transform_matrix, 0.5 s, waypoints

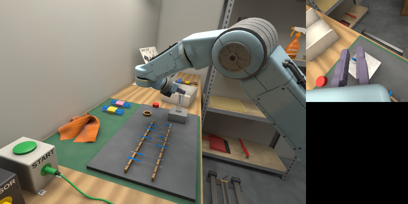R 478 -355 151, -66 -64 -39, -70 72 0, 14. Base. Camera 451 318 364, 20 -90 -39, -96 -25 10
matrix: -0.280 -0.697 -0.660 0.478 -0.273 0.717 -0.642 -0.355 0.920 0.000 -0.392 0.151; gripper: 0.014
base: 0.000 0.000 0.000

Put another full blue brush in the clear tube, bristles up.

matrix: -0.758 -0.470 -0.452 0.478 -0.311 0.870 -0.382 -0.271 0.573 -0.149 -0.806 0.157
